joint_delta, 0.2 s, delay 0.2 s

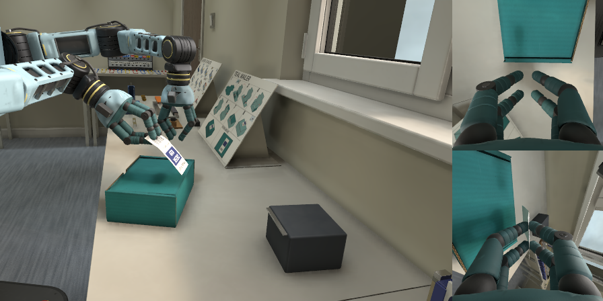R joints 85 23 -89 114 30 -90 89, 543 -13 172, 82 1 -57, 57 1 82, 0, tips 18 -4 131, 19 8 131, -19 9 130, -19 -3 131. L joints 101 27 -101 71 102 -88 43, 567 149 136, 0 0 -100, -100 -1 0, 12, tips 18 14 131, 19 -14 131, -19 -14 131, -19 14 131. Torso joints 550. Base. Camera 760 -758 397, -6 95 -31, 99 8 6

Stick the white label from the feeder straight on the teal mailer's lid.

R489451494498487460528501t500507497i500485493m500489495r500511494 Lt500500500i500500500m500499500r500500500 B500500500
